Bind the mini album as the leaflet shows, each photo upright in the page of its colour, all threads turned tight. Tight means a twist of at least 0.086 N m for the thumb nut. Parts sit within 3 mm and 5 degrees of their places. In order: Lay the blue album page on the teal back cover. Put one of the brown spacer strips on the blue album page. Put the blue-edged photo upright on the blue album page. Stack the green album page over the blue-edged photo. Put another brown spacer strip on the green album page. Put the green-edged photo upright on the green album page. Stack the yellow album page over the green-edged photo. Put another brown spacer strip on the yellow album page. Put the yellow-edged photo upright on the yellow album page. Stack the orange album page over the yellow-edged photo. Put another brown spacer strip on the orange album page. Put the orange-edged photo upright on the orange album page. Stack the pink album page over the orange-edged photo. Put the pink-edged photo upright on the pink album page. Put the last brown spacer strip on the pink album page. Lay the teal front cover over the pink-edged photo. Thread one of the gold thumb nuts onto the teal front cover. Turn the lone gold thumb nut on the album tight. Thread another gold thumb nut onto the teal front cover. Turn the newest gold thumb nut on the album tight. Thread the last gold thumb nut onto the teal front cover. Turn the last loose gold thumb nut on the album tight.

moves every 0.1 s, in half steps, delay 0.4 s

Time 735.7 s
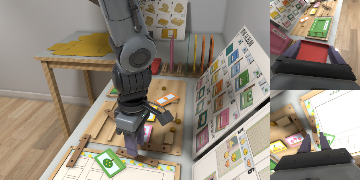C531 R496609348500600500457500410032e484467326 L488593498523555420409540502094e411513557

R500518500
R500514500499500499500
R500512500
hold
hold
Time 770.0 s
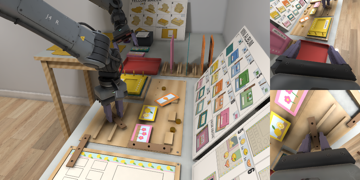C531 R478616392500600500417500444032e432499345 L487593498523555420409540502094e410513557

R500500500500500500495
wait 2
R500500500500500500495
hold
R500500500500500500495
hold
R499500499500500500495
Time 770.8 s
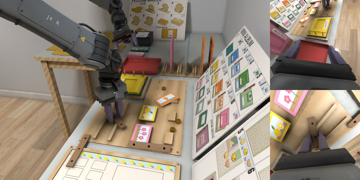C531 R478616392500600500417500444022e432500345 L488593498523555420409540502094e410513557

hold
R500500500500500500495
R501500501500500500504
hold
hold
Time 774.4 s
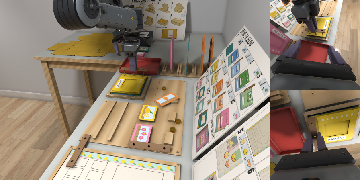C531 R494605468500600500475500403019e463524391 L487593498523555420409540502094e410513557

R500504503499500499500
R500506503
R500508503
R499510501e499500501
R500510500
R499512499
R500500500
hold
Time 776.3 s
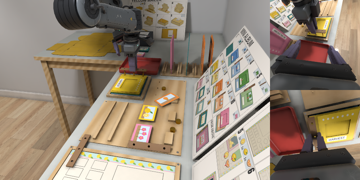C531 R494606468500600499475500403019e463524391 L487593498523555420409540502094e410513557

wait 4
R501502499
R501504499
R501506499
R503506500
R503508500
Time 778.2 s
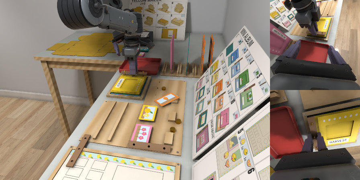C531 R494611468499600499475499403019e466524392 L487593498523555420409540502094e410513557

hold
hold
hold
hold
hold
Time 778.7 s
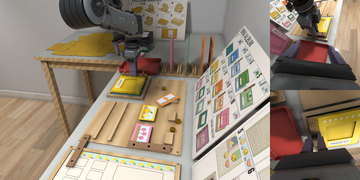C531 R494612468500600499475499403020e466524392 L487593498523555420409540502094e410513557

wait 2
R499480501
R499458499501498499537
R499446486501490499500
R505446467500480500500
R514468434500460500500
R518494406500440500500
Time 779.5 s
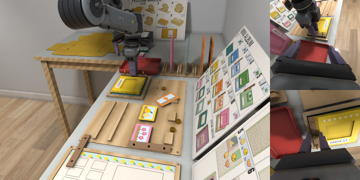C531 R494608468500600499476499403029e464524391 L488593498523555420409540502094e410513557

R518506390499432501500e514480424
R518506393500432503500e524472419
R519506396501432501500e541460410
R521504393500434500500
R517506391499434501500
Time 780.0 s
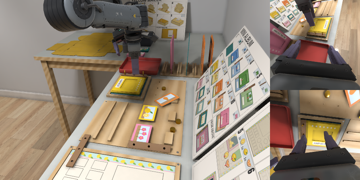C531 R498601449500600500518500402066e462521377 L488593498523555420409540502094e410513557

R517506394500432503500
R519506396501432501500e537430423
R519506396501434501500e527430431
R515510406501442501500e523438448
R513514423500450500500e518452462
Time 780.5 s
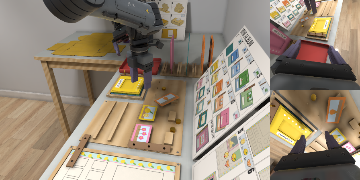C531 R503603419499600500574500432066e475507352 L487593498523555420409540502094e410513557

R508516456500470500500
R502518486
R500512500
hold
R500500500
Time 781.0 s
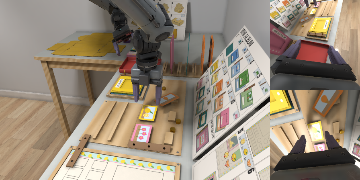C531 R507606397499600500597501475066e480493340 L488593498523555420409540502094e410513557

hold
hold
R501510501
R501522501500500497500
R501528501
R501528501
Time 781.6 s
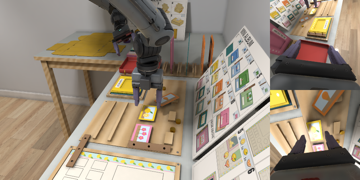C531 R507607397499600500597501475066e480493340 L487593498523555420409540502094e410513557

R503522503
R500518500
R499514499
R500510500
hold
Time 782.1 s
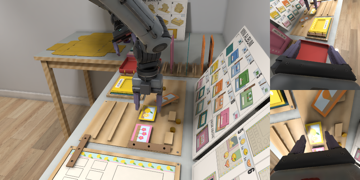C531 R508613397500600500597500475066e480497343 L488593498523555420409540502094e410513557

hold
R500500500500500500497
hold
hold
R500500500500500500497
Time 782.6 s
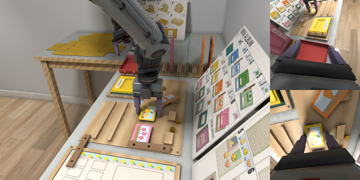C531 R508616397500600500597500475066e479498344 L487593498523555420409540502094e410513557

hold
R500500500500500500497
hold
R500500500500500500497
hold
R500500500500500500497
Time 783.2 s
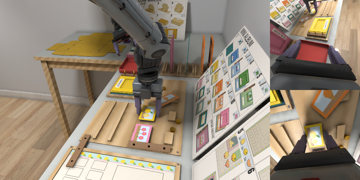C531 R508616397500600500597500475057e479498344 L487593498523555420409540502094e410513557

hold
R500500500500500500497
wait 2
R500486500
R500470500
R499460507499500499500
R491458525
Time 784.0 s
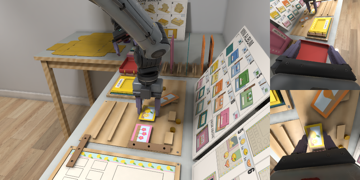C531 R507616397500600500597500475053e479498344 L487593498523555420409540502094e410513557

R479466554
R470478578e489534528
R467486591e485548543
R467490594e487548550
R470494594e489548557
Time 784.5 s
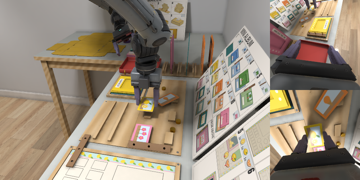C531 R505606403501600500597499475053e480496343 L488593498523555420409540502094e410513557

R465498592e488548562
R465502592e488548564
R468504590e488542564
R473510578e492534560
R476516562e497524548
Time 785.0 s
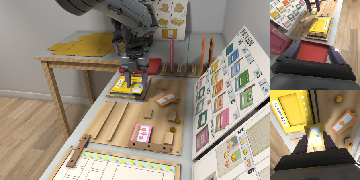C531 R496604428500600500597499475053e476509357 L488593498523555420409540502094e411512557

R486520536e501512528
R495520512
R501518499
R501512499
R500506500
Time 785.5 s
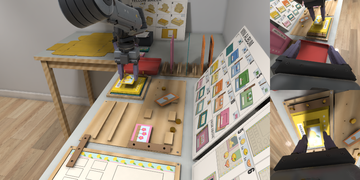C531 R489608447500600499597500475053e474517371 L487593498523555420409540502094e410513557

R500504500
hold
hold
hold
hold
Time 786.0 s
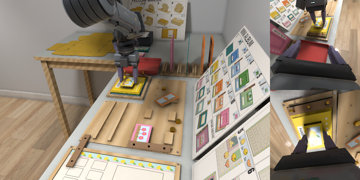C531 R489610447500600499597500475053e476517372 L487593498523555420409540502094e410513557

hold
R500502503
R502504504
R502504504
R500504503
R499506501
R500506500
R500504500
R500504500499500501509
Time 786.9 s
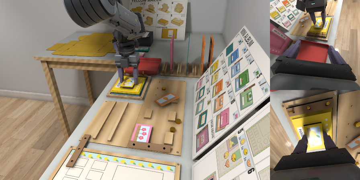C531 R489611448500600499597500475053e476517372 L488593498523555420409540502094e410513557

R499502499
hold
hold
hold
hold
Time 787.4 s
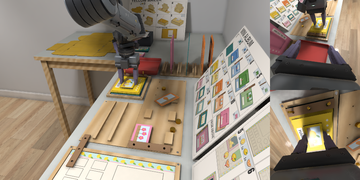C531 R489613448500600499597500475053e476517373 L487593498523555420409540502094e410513557

hold
hold
R501482501
R504462501503500500460
R521450503507498498460
R544444505511496499460e501494484
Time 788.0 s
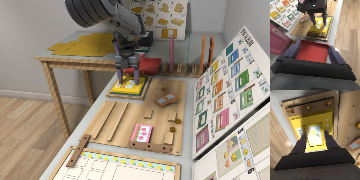C531 R489612448500600499597500475062e476517373 L487593498523555420409540502094e410513557

R566446511517494499461e512492487
R580452516521494497500e528486487
R586450521521494497500e535486494
R585448525520494496500e536488502
R582446531517496496500
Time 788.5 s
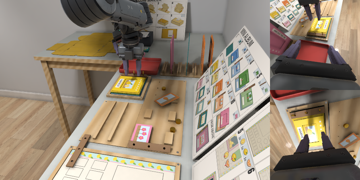C531 R498599449500600508598501478028e477516369 L487593498523555420409540502094e410513557

R580444534515498495500
R579446538512500495500
R579448538511502494500
R583452542510502495500e539494538
R583458540507502495500e541494545
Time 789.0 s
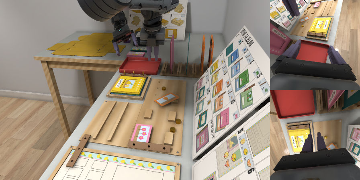C531 R521585457503597526598501483018e487513370 L488593498523555420409540502094e410513557

R584464541508502497500e543490544
R590472538508504497500e545484543
R592478535508504497500e545480546
R594484533507504498500e545478549
R595492529506504500500e545474551
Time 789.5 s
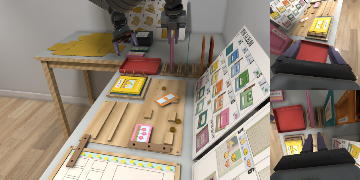C531 R546572469508593535598499481018e499510381 L487593498523555420409540502094e410513557

R595498526506504500500e545470551
R582500523506504500500
R563500516504504498500
R536502508
hold
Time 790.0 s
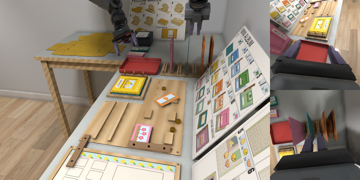C531 R569569477510591540597500477018e511503395 L488593498523555420409540502094e410513557

R500500500500500500500
R499500499
hold
hold
hold
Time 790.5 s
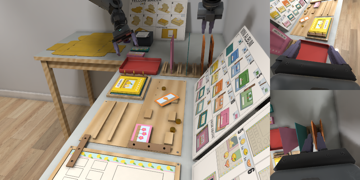C531 R578569480511590541597500476018e516499401 L487593498523555420409540502094e410513557

hold
R500514500
R500528500
R499538501
R500542500
R500536500
R500528500
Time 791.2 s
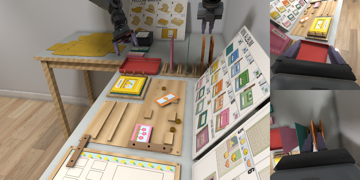C531 R578571479511591541597500476018e515500401 L488593498523555420409540502094e410513557

R500514500
hold
hold
R500500500500500500482
hold
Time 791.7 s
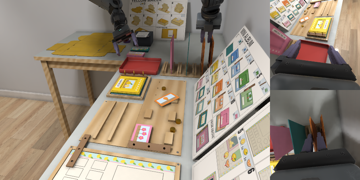C531 R578580480511591541597500476018e515500403 L487593498523555420409540502094e410513557

hold
R500500500
hold
hold
hold
hold
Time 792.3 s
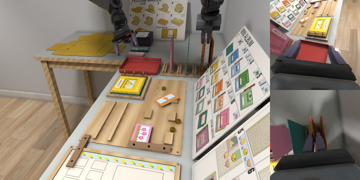C531 R578580480511590541597500476005e515500403 L487593498523555420409540502094e410513557

R500478500
R500454500
R500436497e500500482
R498428490503500500500e497502473
R488434460514500496500e481512434
R481446429522500493500e458520397
R474456412528500493500e446520384
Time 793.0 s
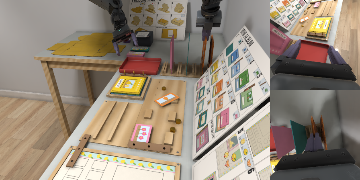C531 R578574480511590541597500476005e515500401 L488593498523555420409540502094e410513557

R474456412529500494500e440514387
R475456411531500493500e436504394
R477456409529498491500e432496402
R475456408529498491500e430490410
R473456414529500494500
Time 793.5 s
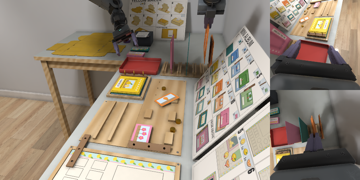C531 R574558464515582556597499475005e504504375 L487593498523555420409540502094e410513557

R465466428530506500500
R455480449532510507500
R445496475529514515500
R442508493525518520500e421526499
R441514503522520523500e420530511
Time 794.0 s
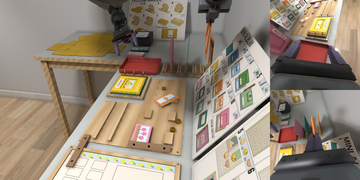C531 R567545440520563575597500474005e485502352 L487593498523555420409540502094e410513557

R439518505524520524500
R442518504524518524500
R441520503522518523500
R442522502522518523500
R441524503522518523500
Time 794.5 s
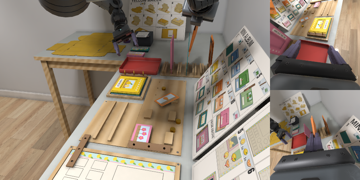C531 R551546435524546585589524462005e463508350 L487593498523555420409540502094e410513557

R442528504522518523500
R442532502522518523500
R442534502522518523500e430504536
R443536500522518523500e433504539
R442540502522518523500
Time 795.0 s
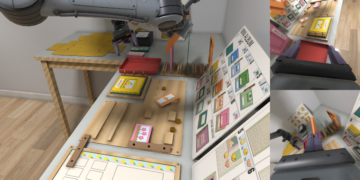C531 R535552435530533589574551456005e442511355 L488593498523555420409540502094e410513557

R442544502521518524500
R442546502521518524500
R442550502524518524500
R443554500522518523500
R443554500522518523500
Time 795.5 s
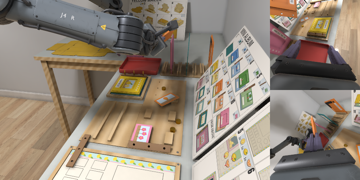C531 R519562436540522589552575458005e425511365 L487593498523555420409540502094e410513557

R443558500521518524500
R443560500521518524500
R443562500522520523500
R445564499522518523500
R449562500519516520500
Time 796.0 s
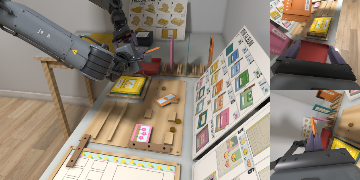C531 R501578436552513584523593471005e416510373 L487593498523555420409540502094e410513557

R457556499517514518500
R475544501509508511500
R492532500503502505500e530516508
R501522499
R501514499
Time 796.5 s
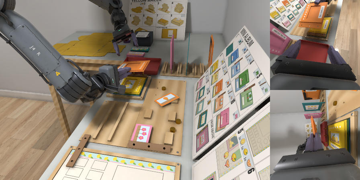C531 R488594435563509577502599487005e418514379 L488593498523555420409540502094e410513557

R499508499
R500506500
hold
hold
hold
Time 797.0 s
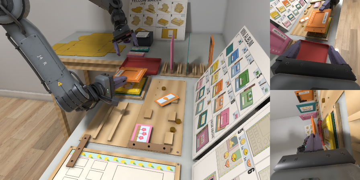C531 R486601435564510576497599490005e424517380 L487593498523555420409540502094e410513557

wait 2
R499502501
R497506500497500500500
R497510500
R499510499
hold
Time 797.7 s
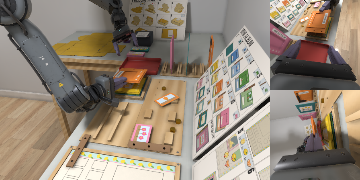C531 R486601435564510576497599490005e425517380 L488593498523555420409540502094e410513557

R501502501
hold
hold
hold
R500502503492500503500
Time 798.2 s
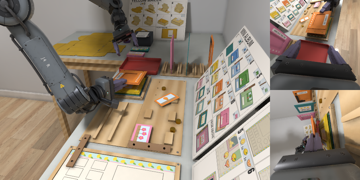C531 R485603435564511576497599488005e427518380 L487593498523555420409540502094e410513557

R502506504485498505531
R499506501488500505500
hold
hold
hold
hold
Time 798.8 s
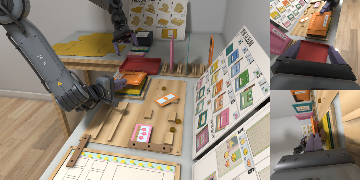C531 R486604436563517576495598481005e421516381 L487593498523555420409540502094e410513557

hold
hold
hold
hold
R498500487
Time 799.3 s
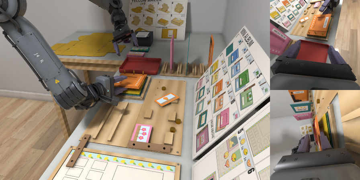C531 R486604436563519575494598480036e421516382 L487593498523555420409540502094e410513557

R494498473
R489492461
R488484454499498499496
R487468448490488496500
R489458450478476494500
R489472452467462492500e480462442
R492490458460454491500
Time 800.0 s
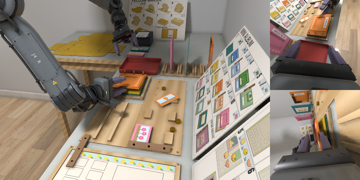C531 R484603429563519575495598480036e419514377 L487593498523555420409540502094e410513557

R492500461458452489500
R488504460457450491500
R485506457457450491500
R485508457457452488500
R481512456457452488500e519470455
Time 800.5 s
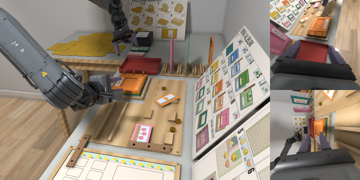C531 R481597416540537584512589455032e416504360 L488593498523555420409540502094e410513557

R476516455455452487500
R472520451455454487500
R466522448455456487500
R459522441454456485500
R455522433454454485500
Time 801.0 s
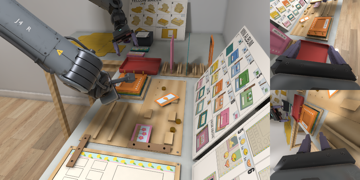C531 R477599404508568573546562436032e422495345 L487593498523555420409540502094e410513557

R453518420455454487500
R453512409458456487500e511446458
R454504402461458486500e534432444
R459498402465460488500e570428437
R465498410471466490500e602436441
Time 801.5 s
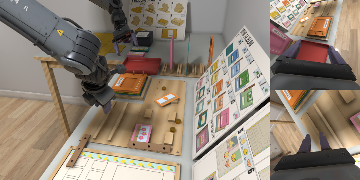C531 R465605385495594533582523448032e423485337 L488593498523555420409540502094e410513557

R473500422477472493500e613458459
R485508451486482495500e576484482
R496514480e528506499
R499512499e506510503
Re501504501
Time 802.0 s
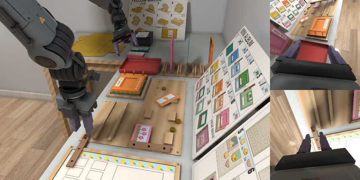C531 R455606362498600504597503474032e444469322 L488593498523555420409540502094e410513557

hold
hold
hold
R499512501
R499522501499502499500e499520507
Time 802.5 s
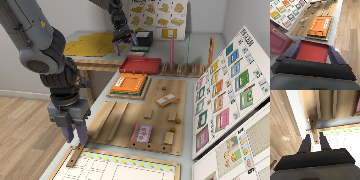C531 R454608358500600500598500479032e448470322 L487593498523555420409540502094e410513557

R497528503e509524508
R499530499500502500500e513524509
R500524500e512520508
R499518501e510514507
R500514500e509510505
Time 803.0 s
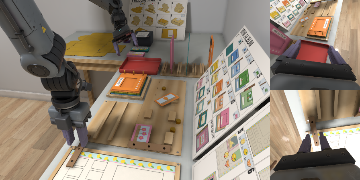C531 R454612358500600499598500478032e448473323 L487593498523555420409540502094e410513557

R501510499e507508504
R500506500e507504501
hold
hold
R500500500500500500495
